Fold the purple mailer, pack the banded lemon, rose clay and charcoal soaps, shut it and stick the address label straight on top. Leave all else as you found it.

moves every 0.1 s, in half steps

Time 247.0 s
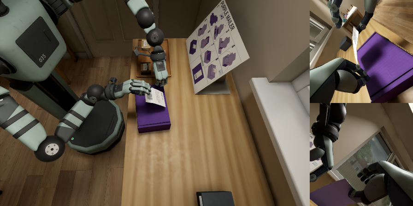C563 R492628327591541493541409497035t513516604i518563605m503563605r489564602e406641275 L505647351500600499470501596000t512457599i521461603m503459605r489458602e461569426

Lt496509503
Li501498501
hold
Rt499501499 Lm501500500
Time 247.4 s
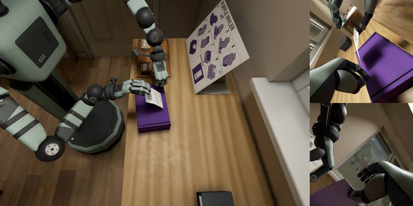C563 R492628327591541494541409497036t513515605i518563605m503563605r489564602e406641276 L505647351500600499470501596000t512458600i521460603m503459605r489458602e461569426

R497498500
R497496497
hold
hold
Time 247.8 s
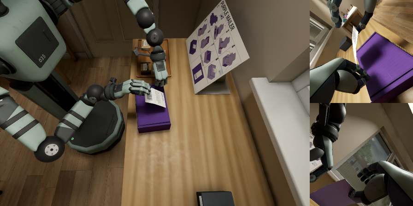C563 R492628326591541494541409497035t512516604i518563605m503563605r489564602e406641275 L505647351500600499470501596000t512458600i521460603m503459605r489458602e461570426

hold
hold
hold
hold
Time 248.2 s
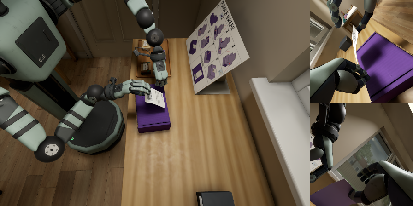C563 R492628326591541494541409497035t512516604i518563605m503563605r489564602e406641275 L505647351500600499470501596000t512458600i521460603m503459605r489458602e461570426

Rt500499500
hold
hold
R504516507
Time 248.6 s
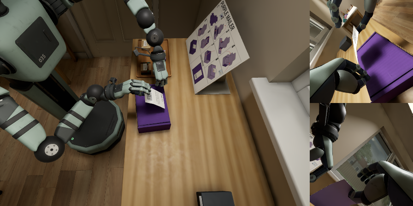C563 R492628326591541494541409497035t512515604i518563605m503563605r489564602e406641275 L505647351500600499470501596000t512458600i521460603m503459605r489458602e461570426

R510532512
R509538511
R502534504 L498498496
R492532500 L499496477
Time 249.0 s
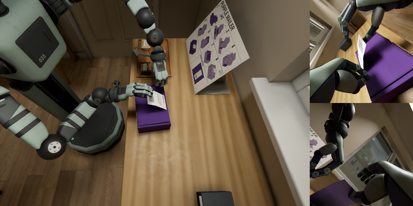C563 R493636328591541494541409497035t512515604i518563605m503563605r489564602e406642278 L505647350500600499470501595000t512458600i521460603m503459605r489458602e461570426

R482528499t501500500 L502496458499500499500
R479526496t501501501e473522502 L503496448
R480526495e465528505 L503496450
R481528496 L502498458
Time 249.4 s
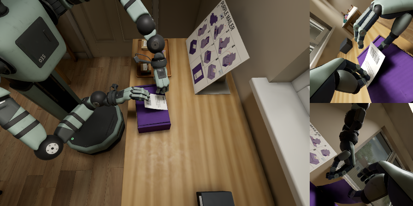C563 R490642327591541494541409497035t513516605i518563605m503563605r489564602e401647278 L506647340500600499470501596000t512458600i521460603m503459605r489458602e461571418

R484528499 L500500465
R486526500 L502508469
R489520500t500500499 L501514473t495508502
R492510500 L498520476i501498501
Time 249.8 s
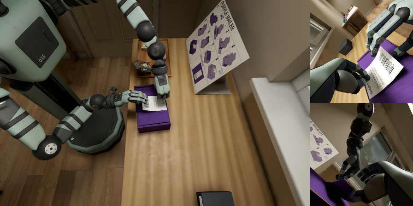C563 R487647327591541494541409497034t513516605i518563605m503563605r489564602e398649278 L507649333500600499470501596000t512458600i521460603m503459605r489458602e462573411

L499522480
Rt499499500 L498516490
hold
hold
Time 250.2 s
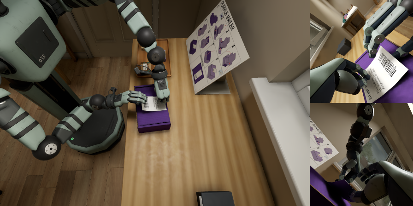C563 R487647327591541494541409497035t513515604i518563605m503563605r489564602e398649278 L506652331500600499470501596000t512459600i522459604m504460605r489458602e462576408

hold
L499498501i500501500
L500500500
R496498502 L501504499500504500500
R493498502 L501508496503506500500
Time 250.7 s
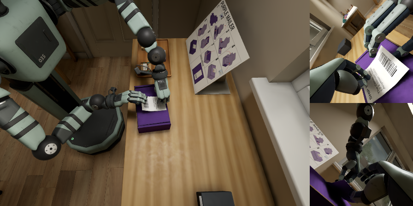C563 R487647327591541494541409497035t512515605i518563605m503563605r489564602e398649278 L507652331501600499471501596000t512459600i522459604m504460604r489458602e462576407

L500510497504506501500
R496498499 L499508499
L499504501i499500499
hold
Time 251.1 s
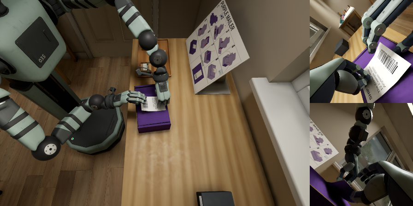C563 R486647327591541494541409497035t512515605i518563605m503563605r489564602e397649278 L507654330500600501474499597000t512460600i522459604m504460604r489458602e462578405

hold
Rt500501500
hold
Lt495514503i500498501m499497501
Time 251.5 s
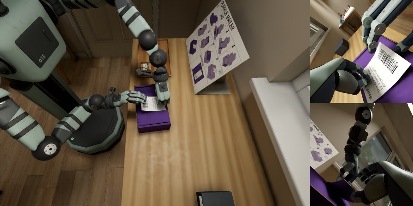C563 R486647327591541494541409497035t512516605i518563605m503563605r489564602e397649278 L507654330500600501474499597000t512460600i522459604m504460604r489458602e462578405

Lt495512503i500499501
L496498502t495512503
Lt497507501i499500500
Lt500503501i498500500m500501500
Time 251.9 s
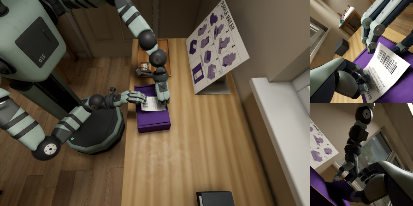C563 R486647327591541494541409497035t512516605i518563605m503563605r489564602e397649278 L507654330500600501474499597002t508472603i521458604m503457605r489458602e462578405

Lt501501501
Lt503497499i498501499m501502499
L499504501t504480492i498510495m501507496
L499512501t506468483i497517491m501510494
